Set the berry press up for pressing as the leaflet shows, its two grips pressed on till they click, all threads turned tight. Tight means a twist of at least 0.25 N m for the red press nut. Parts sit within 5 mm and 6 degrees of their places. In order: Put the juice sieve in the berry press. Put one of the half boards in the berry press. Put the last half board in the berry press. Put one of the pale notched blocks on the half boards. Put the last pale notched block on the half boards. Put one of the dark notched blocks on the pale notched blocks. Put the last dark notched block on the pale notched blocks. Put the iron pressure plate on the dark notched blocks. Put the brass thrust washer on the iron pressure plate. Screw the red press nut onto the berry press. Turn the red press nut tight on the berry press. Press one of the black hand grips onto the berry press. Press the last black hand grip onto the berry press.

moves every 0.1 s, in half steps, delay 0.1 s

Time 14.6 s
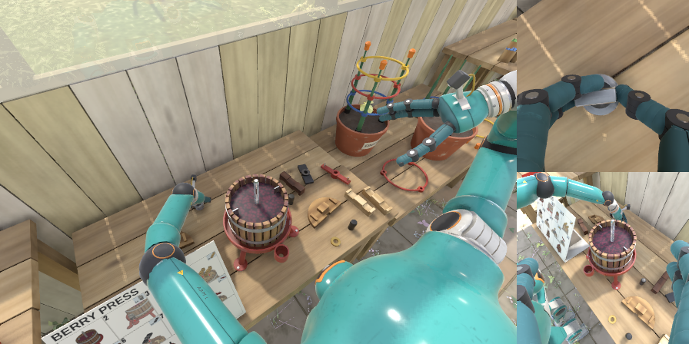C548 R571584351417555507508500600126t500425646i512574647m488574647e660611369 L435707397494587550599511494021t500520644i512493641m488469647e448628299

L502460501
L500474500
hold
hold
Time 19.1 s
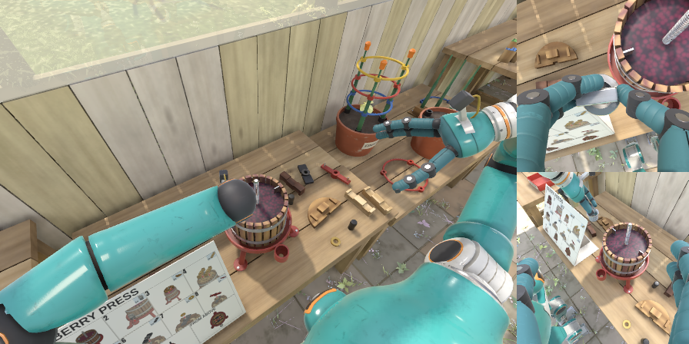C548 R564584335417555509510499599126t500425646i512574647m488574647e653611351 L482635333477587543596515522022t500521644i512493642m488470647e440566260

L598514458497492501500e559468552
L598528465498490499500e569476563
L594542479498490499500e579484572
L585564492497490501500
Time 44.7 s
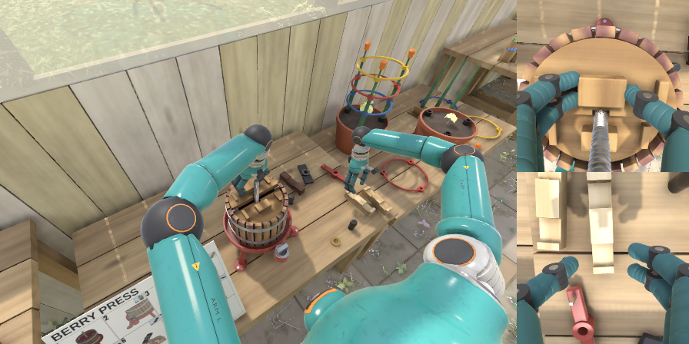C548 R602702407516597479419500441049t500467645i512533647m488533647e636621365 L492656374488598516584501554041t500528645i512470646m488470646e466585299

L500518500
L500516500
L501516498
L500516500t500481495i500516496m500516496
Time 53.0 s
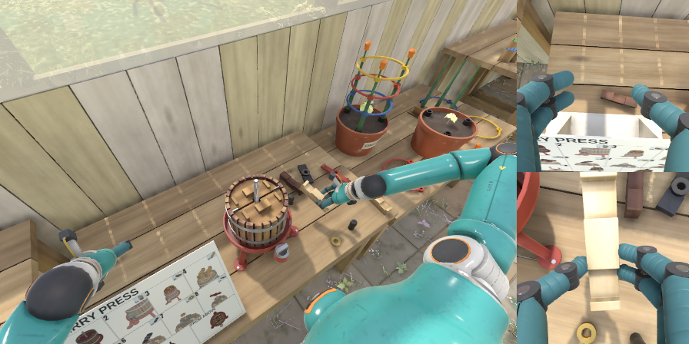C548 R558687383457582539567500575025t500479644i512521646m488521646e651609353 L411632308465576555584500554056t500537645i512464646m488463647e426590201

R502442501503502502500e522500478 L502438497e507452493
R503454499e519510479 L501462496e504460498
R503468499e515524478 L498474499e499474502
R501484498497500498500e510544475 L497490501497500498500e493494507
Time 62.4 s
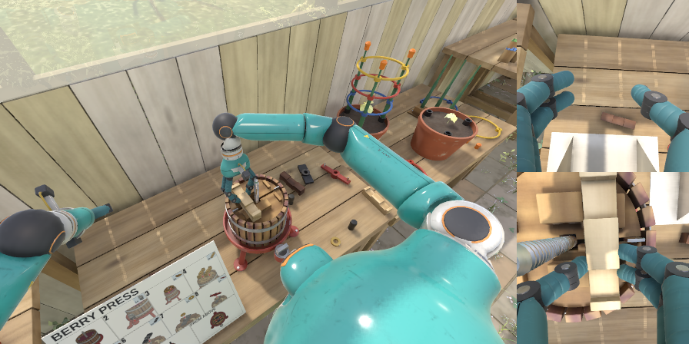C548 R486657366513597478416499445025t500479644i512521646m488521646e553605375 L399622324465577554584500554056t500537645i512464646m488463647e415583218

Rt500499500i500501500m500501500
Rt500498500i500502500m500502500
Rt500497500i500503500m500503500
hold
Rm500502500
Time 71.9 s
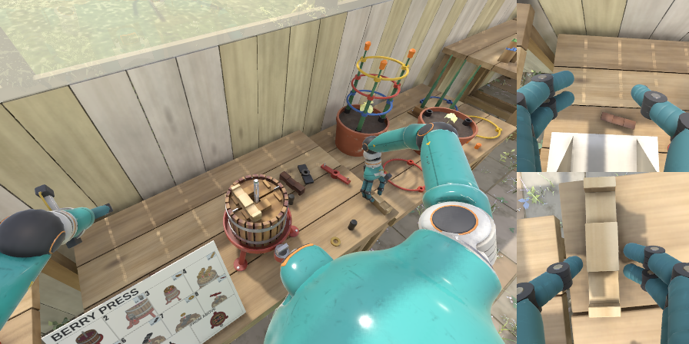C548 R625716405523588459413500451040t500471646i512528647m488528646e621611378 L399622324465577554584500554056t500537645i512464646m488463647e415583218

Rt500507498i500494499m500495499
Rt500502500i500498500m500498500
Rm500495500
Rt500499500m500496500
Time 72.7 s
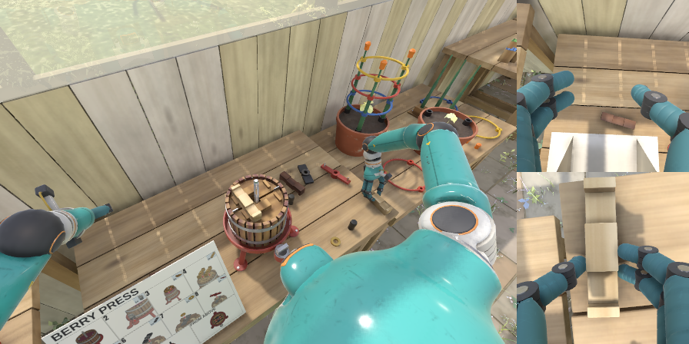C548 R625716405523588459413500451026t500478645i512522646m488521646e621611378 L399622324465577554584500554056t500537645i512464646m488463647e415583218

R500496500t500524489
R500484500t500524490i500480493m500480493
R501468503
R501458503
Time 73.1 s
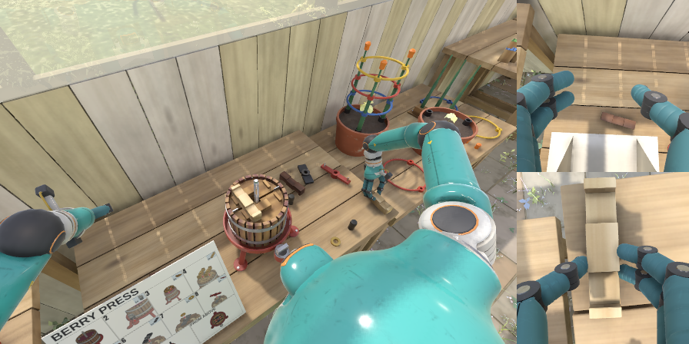C548 R625713405523588459413500451025t500479644i512521646m488521646e622609377 L399622324465577554584500554056t500537645i512464646m488463647e415583218

R500460500
R498474499
hold
hold
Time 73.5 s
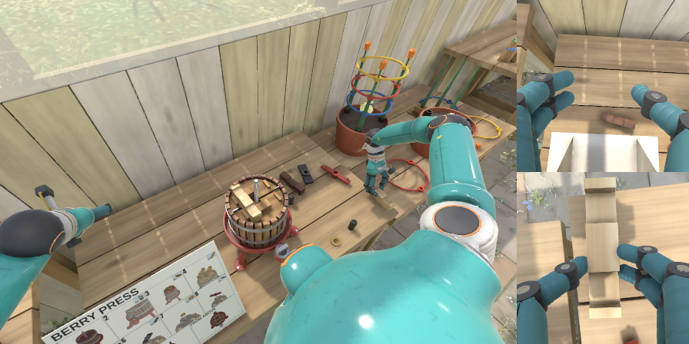C548 R625707405523588459413500451025t500479644i512521646m488521646e624604376 L399622324465577554584500554056t500537645i512464646m488463647e415583218

R502500501
R498498499500498500500
R480486494500486500500
R462472489500470500500
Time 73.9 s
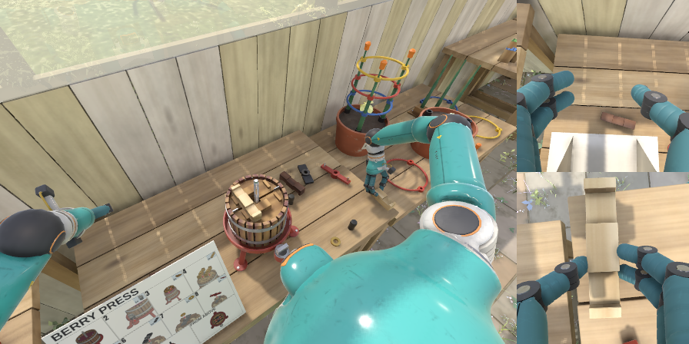C548 R624706405525588460415500448025t500479644i512521646m488521646e624603376 L399622324465577554584500554056t500537645i512464646m488463647e415583218

R443460481500454500500
R432452476500446500500
R426446474500440500500e488450499
R426446474500438500500e483454500
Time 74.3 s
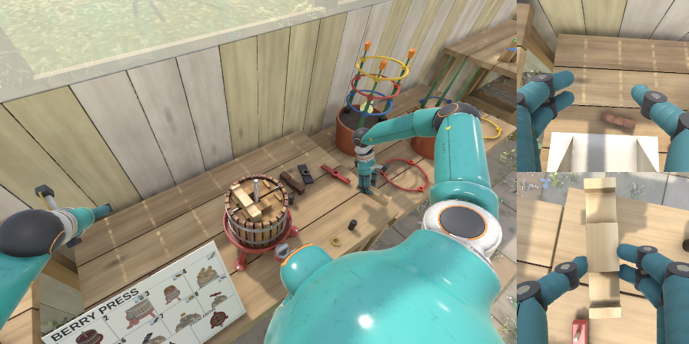C548 R610696400537589472441500420025t500479644i512521646m488521646e623593376 L399622324465577554584500554056t500537645i512464646m488463647e415583218

R426446474498438499500
R425446471498438499500
R425446471500438500500
R424446473500438500500
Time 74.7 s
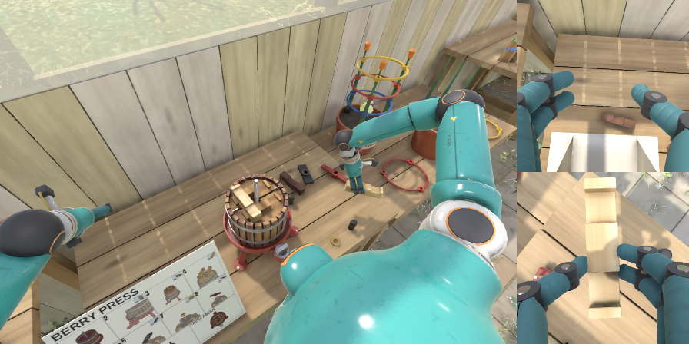C548 R595685395546588492484500401025t500479644i512521646m488521646e619585376 L399622324465577554584500554056t500537645i512464646m488463647e415583218

R425446471498438499500
R427446472498438499500
R427446472499438502500e466466501
R429446473499440502500
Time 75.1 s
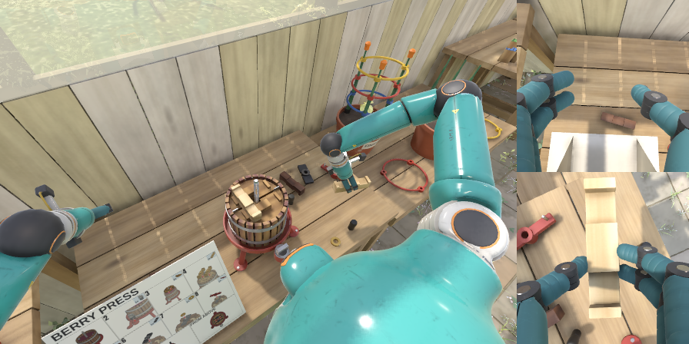C548 R579673390544589514530500405025t500479644i512521646m488521646e613579377 L399622324465577554584500554056t500537645i512464646m488463647e415583218

R427446472500438500500
R429446473500438500500
R429446473500438500500
R429448473500438500500
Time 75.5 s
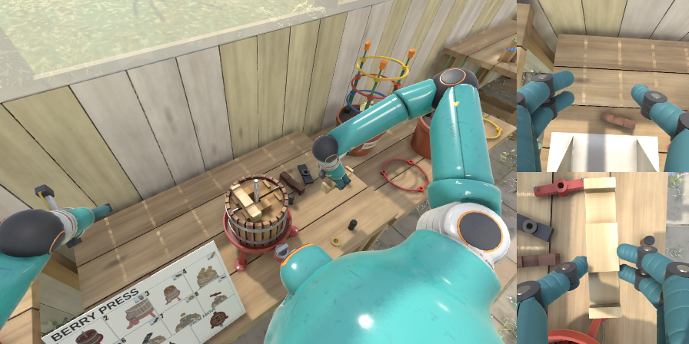C548 R563661385533589532570500428025t500479644i512521646m488521646e607572376 L399622324465577554584500554056t500537645i512464646m488463647e415583218

R427450472498438499500e467466492
R427454472500438500500e468466490
R424458473500438500500
R426462474500438500500
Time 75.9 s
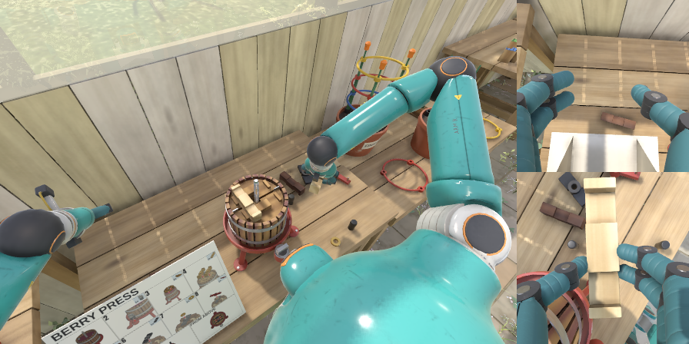C548 R546652380516589543595499468025t500479644i512521646m488521646e600566375 L399623324465577554584500554056t500537645i512464646m488463647e415584218

R423466475500438500500
R423472472500438500500
R420480472499438502500e475486495
R419486474499438502500e472490495
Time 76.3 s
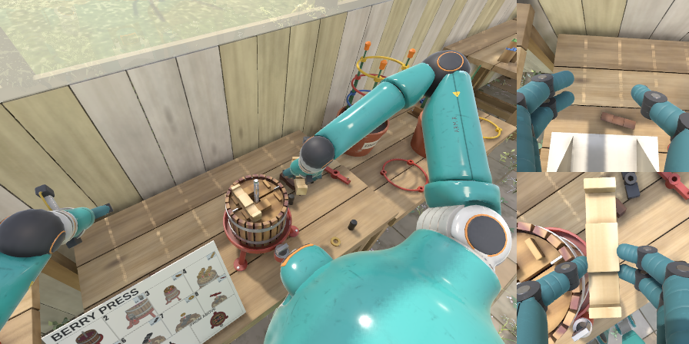C548 R529646374495589546599499514025t500479644i512521646m488521646e594562374 L399622324465577554584500554056t500537645i512464646m488463647e415583218

R419496474500440500500e466500501
R425506476500446500500e465510505
R445520482500460500500e471514507
R469528489499476502500e481514507
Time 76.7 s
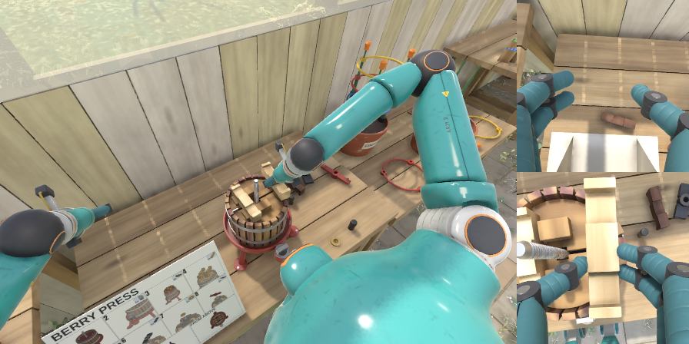C548 R513647369479589540587498550025t500479644i512521646m488521646e587564374 L399622324465577554584500554056t500537645i512464646m488463647e415583218

R488520497501490503500e491512506
hold
hold
R500498500500500500500
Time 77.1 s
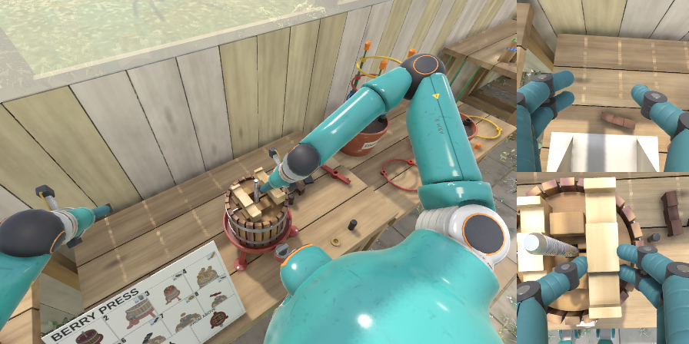C548 R511649369476589539584499554025t500479644i512521646m488521646e586565375 L399622324465577554584500554056t500537645i512464646m488463647e415584218

hold
R500502500
R496508499501500498500
R492516497502498497500
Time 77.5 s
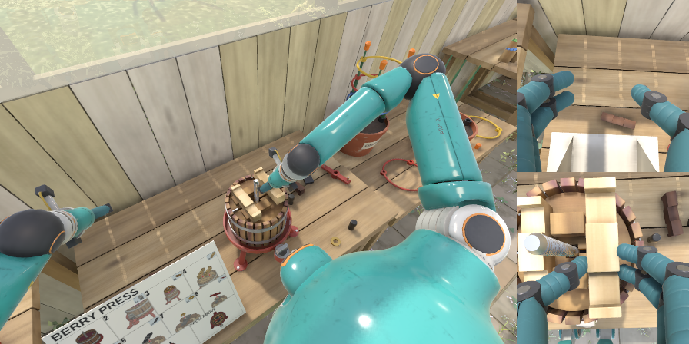C548 R511650369476589539584499554025t500479644i512521646m488521646e585565375 L399622324465577554584500554056t500537645i512464646m488463647e415584218

R494518498
R496514499
R498508499
R497506498
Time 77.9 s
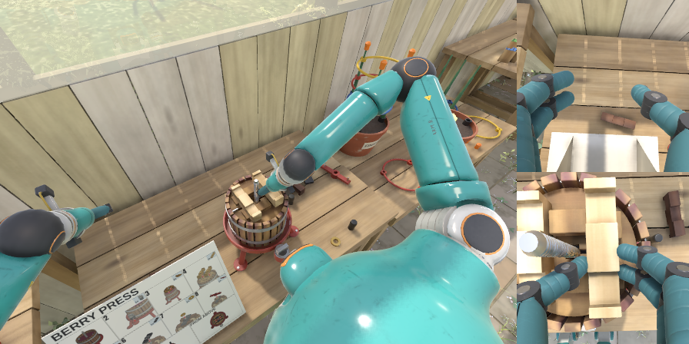C548 R510653369477589540584497555025t500479644i512521646m488521646e582567376 L399622324465577554584500554056t500537645i512464646m488463647e415584218

R497508498
R498508499
R500508500
R500508500
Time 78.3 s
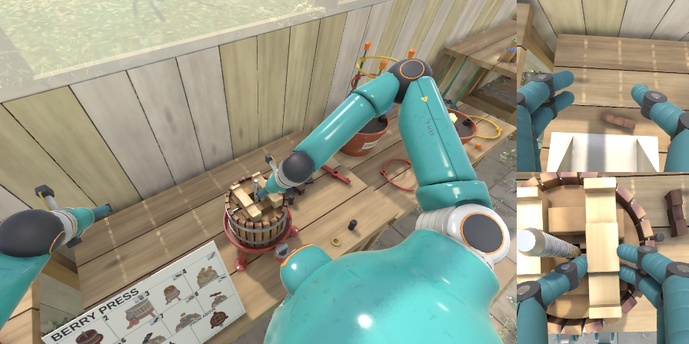C548 R509655368477589540584497555025t500479644i512521646m488521646e581568376 L399622324465577554584500554056t500537645i512464646m488463647e415584218

hold
hold
hold
R503506499
R503512499t500518493i500484494m500484494
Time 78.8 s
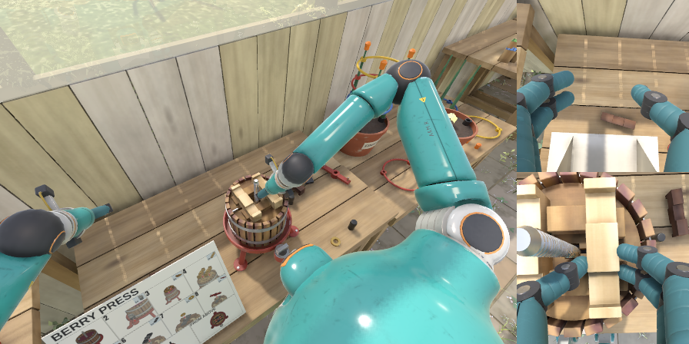C548 R509656368477589540584497555025t500479644i512521646m488521646e580569377 L399622324465577554584500554056t500537645i512464646m488463647e415584218

Rt500506498i500495498m500495498
Rt500499500i500501500m500501500
R500502500t500498500i500502500m500502500
Rt500497500i500503500m500503500
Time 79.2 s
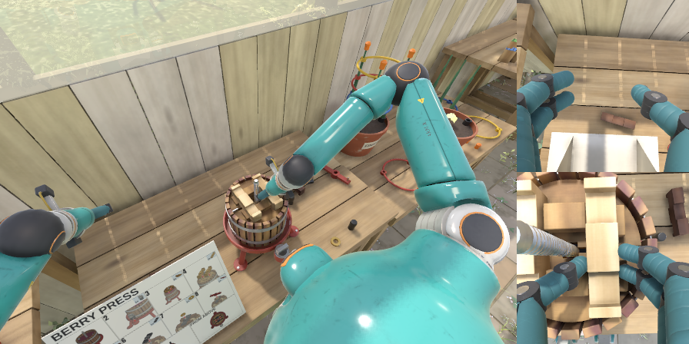C548 R510657368477589540584497555029t500477645i512523646m488523646e580570377 L399622324465577554584500554056t500537645i512464646m488463647e415584218

hold
hold
Rt500499500i500501500m500502500
Rt500498500i500501500
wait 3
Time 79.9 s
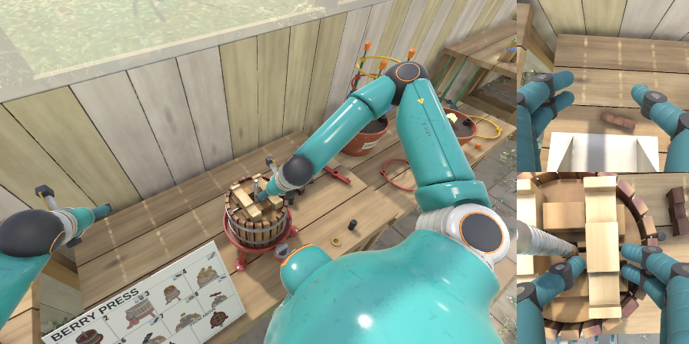C548 R510658368477589540584497555035t500473645i512526646m488526646e580570377 L399622324465577554584500554056t500537645i512464646m488463647e415584218

R502478497
R508456496
R523452516498498499500e548470489
R538464540495498497500t500495500i500505500m500505500e572480493
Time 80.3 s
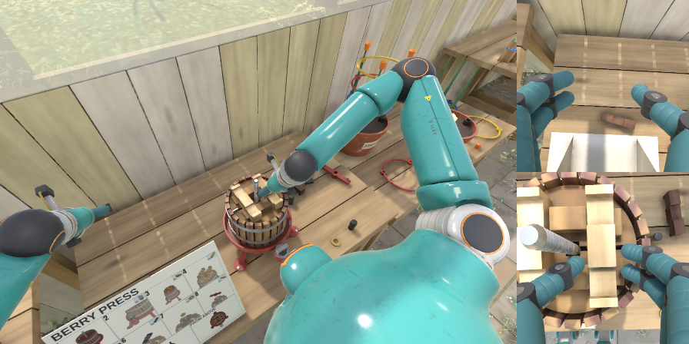C548 R512651369477589539583497555036t500473645i512526646m488526646e585566375 L399622324465577554584500554056t500537645i512464646m488463647e415584218

R547486566493498496500t500493500i500507500m500506500e583498498
R552508581492496494500
R553524586492496494500
R553532586493496496500
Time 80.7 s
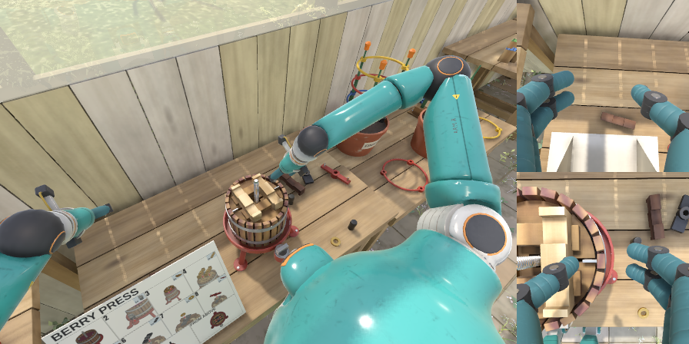C548 R523651384479592533582498557048t500467645i512532646m488532646e602568375 L399622324465577554584500554056t500537645i512464646m488463647e415583218

R551540582493496496500
R548548579492496494500e535526502
R544560571492496494500e518526505
R540568566492494494500
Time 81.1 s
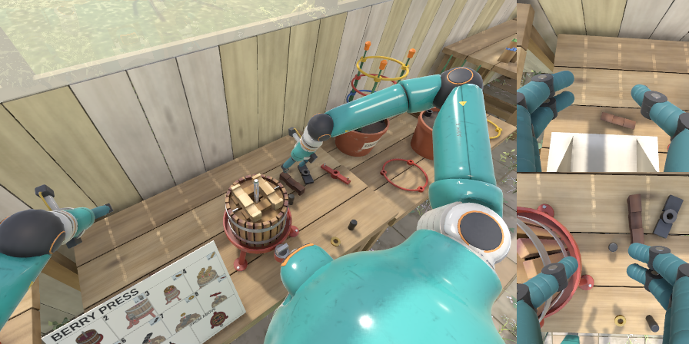C548 R533661401482595526580499560049t500466645i512533646m488532646e610574376 L399622324465577554584500554056t500537645i512464646m488463647e415583217

R536578558492494494500
R530582552492496494500
R525590541492496494500
R520594535493496496500
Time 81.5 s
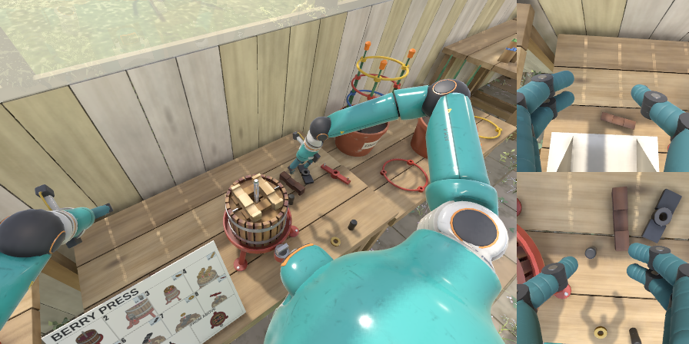C548 R540679412485597519578500563049t500466645i512533646m488532646e609584379 L399622324465577554584500554056t500537645i512464646m488463647e415583218

R518594531493496496500e470548516
R515588527494498494500
R512570522498498496500
R510550514497498498500
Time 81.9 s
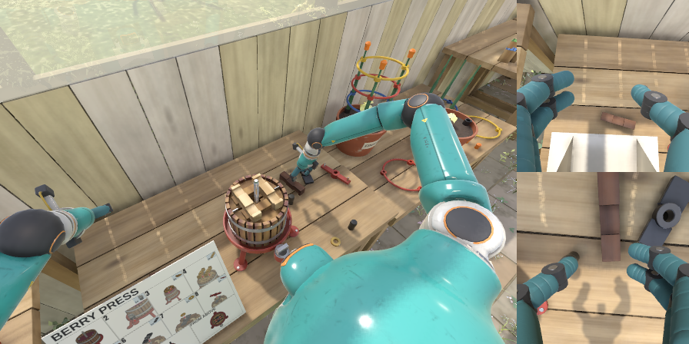C548 R544698417489598514576500565049t500466645i512533646m488532646e603595382 L399622324465577554584500554056t500537645i512464646m488463647e415583218

R504524508
hold
hold
hold
R503516499
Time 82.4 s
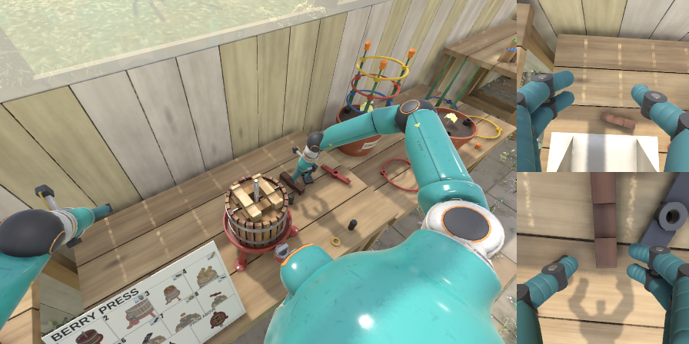C548 R544701418489599513576500565049t500466645i512533646m488532646e602597383 L399622324465577554584500554056t500537645i512464646m488463647e415583218

R506534499
R506542499
R502538501
R502536501
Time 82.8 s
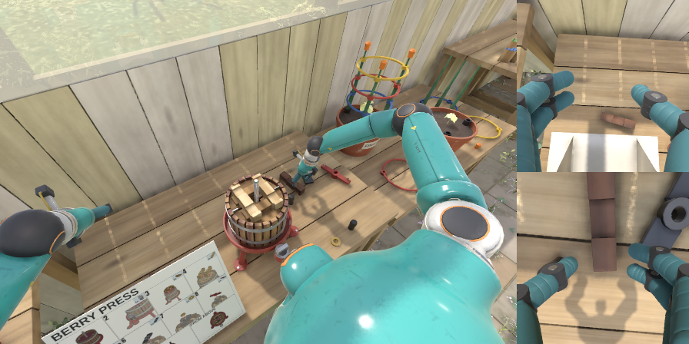C548 R545708418489599513576500565049t500466645i512533646m488532646e600602383 L399622324465577554584500554056t500537645i512464646m488463647e415583218

R499534502t500503500i500497500m500498500
R499532502t500505500i500496500m500496500
R499526502t500502500i500497500m500498500
R499516502t500507499i500494499m500494499
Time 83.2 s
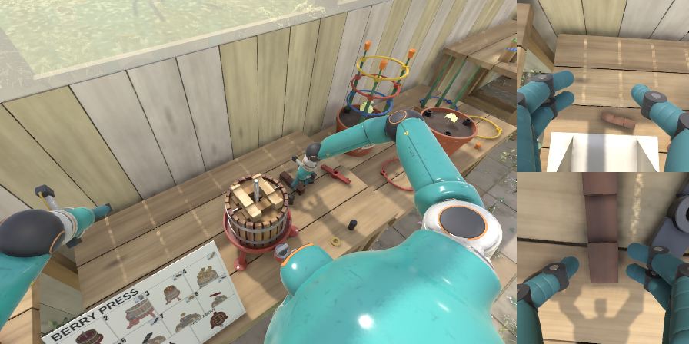C548 R545715418489599513576500565043t500469645i512530646m488530646e598607383 L399622324465577554584500554056t500537645i512464646m488463647e415583218

Rt500500501i500500501m500500501
Rt500499501i500501501m500501501
Rt500502501i500497501m500497501
Rt500511500i500489500m500489500
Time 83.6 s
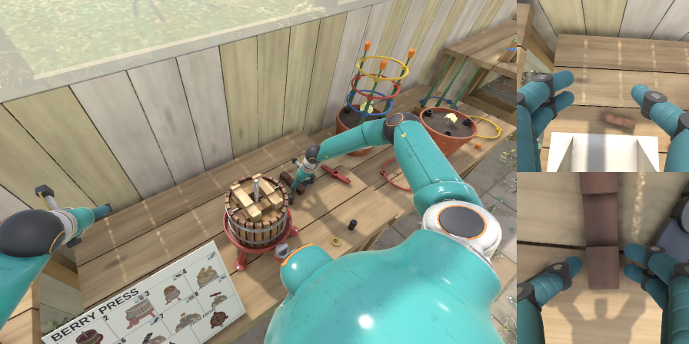C548 R545716419489599513576500565041t500471646i512529647m488529647e598607383 L399622324465577554584500554056t500537645i512464646m488463647e415583218

Rt500507498i500494498m500494498
R500500500t500502500i500497500m500497500
Rt500505499i500495499m500495499
Rt500516495i500488497m500487497
Rt500525489i500481493m500480493
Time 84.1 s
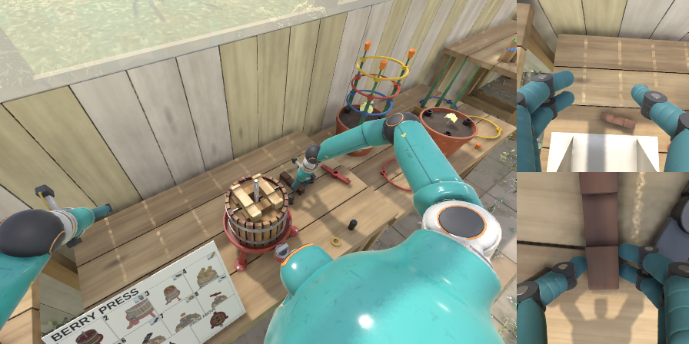C548 R545716419489599513576500565027t500477645i512522647m488522647e598607383 L399622324465577554584500554056t500537645i512464646m488463647e415583218

Rt500527488i500480492m500479492
R500498500i500479492
R500484500t500525489
R500468500
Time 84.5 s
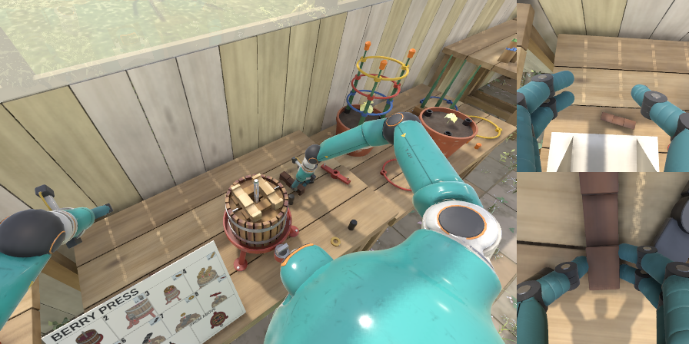C548 R545716419489599513576500565025t500479645i512521646m488521647e598606383 L399622324465577554584500554056t500537645i512464646m488463647e415583218

R500458500
R500460500e507468500
R500474500
hold
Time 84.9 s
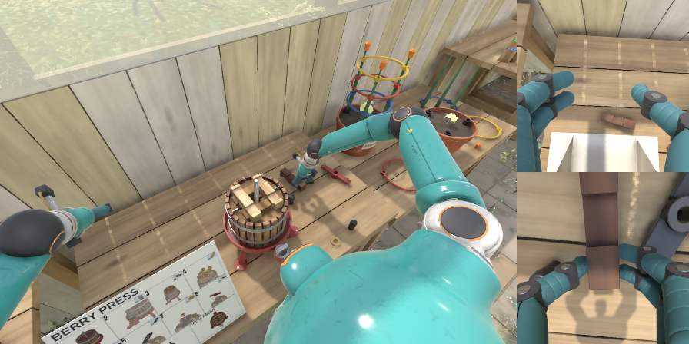C548 R545708419489598513576500565025t500479645i512521646m488521647e600601383 L399622324465577554584500554056t500537645i512464646m488463647e415584218

hold
hold
R486478495502490501500
R470454491501480503500
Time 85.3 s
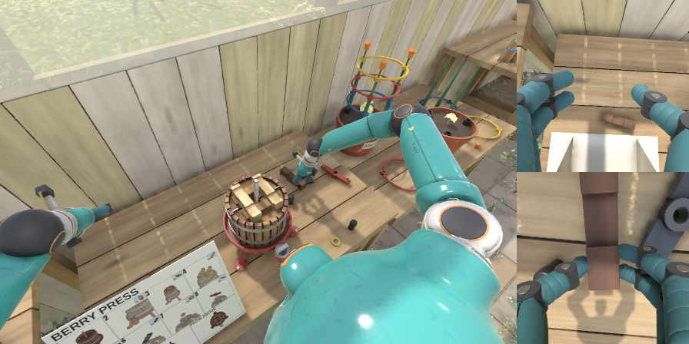C548 R544706418488598513574500567025t500479645i512521646m488521647e600600383 L399622324465577554584500554056t500537645i512464646m488463647e415584218

R456432490498470503500
R447422486496462502500
R442412485496460502500
R441412484496460502500
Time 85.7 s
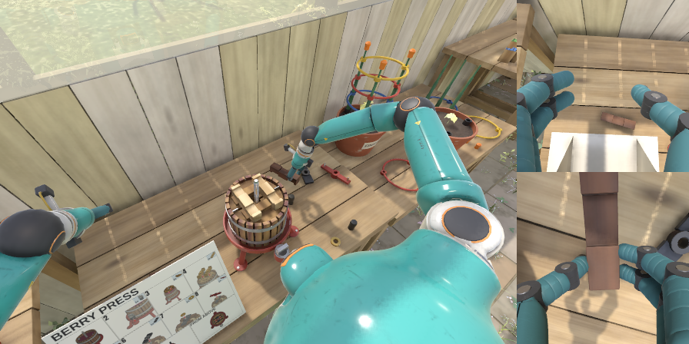C548 R533690415484598507555503584025t500479645i512521646m488521647e600594383 L399622324465577554584500554056t500537645i512464646m488463647e415583218

R441412484496458502500
R441412484496458502500
R442412482495460504500e471472497
R442412482495458504500
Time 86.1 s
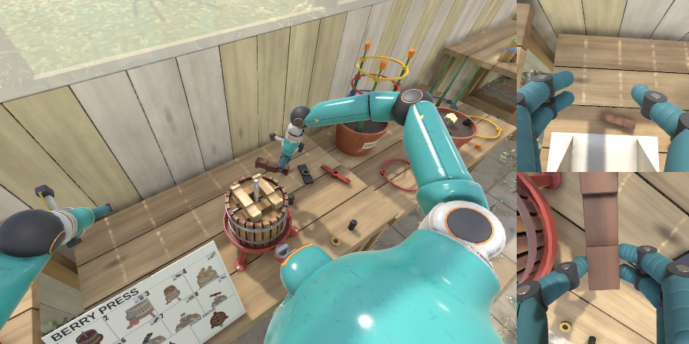C548 R520671412481598498527507596025t500479645i512521646m488521647e595588383 L399622324465577554584500554056t500537645i512464646m488463647e415583218

R442412482496458502500
R442414478494456501500
R442414468494454501500
R448420455496452499500
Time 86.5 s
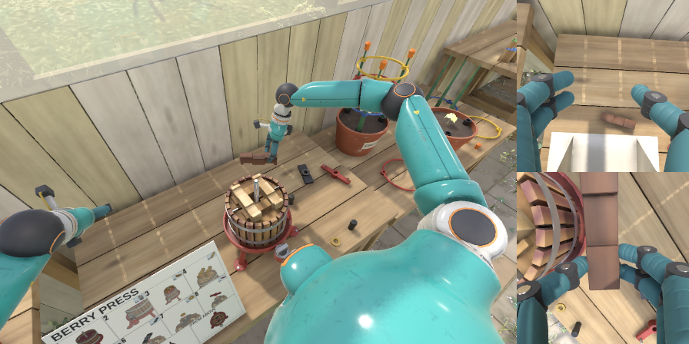C548 R508652407482598488494511599025t500479645i512521646m488521647e585584382 L399622324465577554584500554056t500537645i512464646m488463647e415583218

R458430438496450499500
R468446423496448499500
R483472414494452498500e483482493
R497496416494460498500e496486495
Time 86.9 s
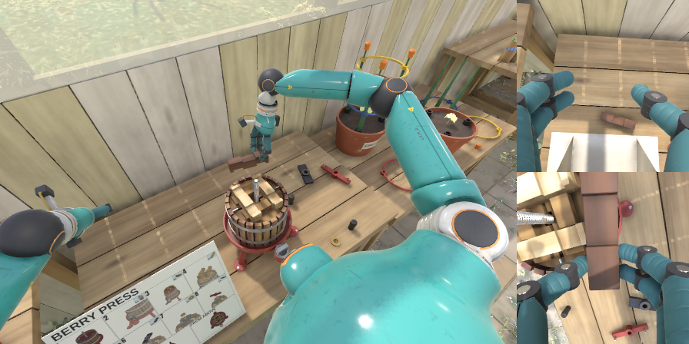C548 R501640391489597479458515590025t500479645i512521646m488521647e578579380 L399622324465577554584500554056t500537645i512464646m488463647e415584218

R504518437496476499500
R502526465497488501500
R502524487498494499500
R499508497500498500500
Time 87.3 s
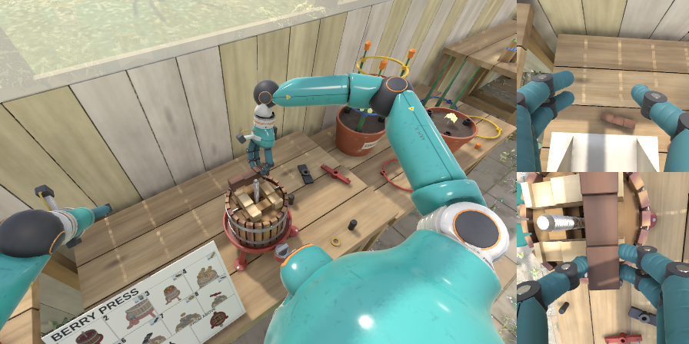C548 R501645382493597476447517583025t500479645i512521646m488521647e578580380 L399622324465577554584500554056t500537645i512464646m488463647e415584218

hold
hold
R498508496
R494516494500498500500
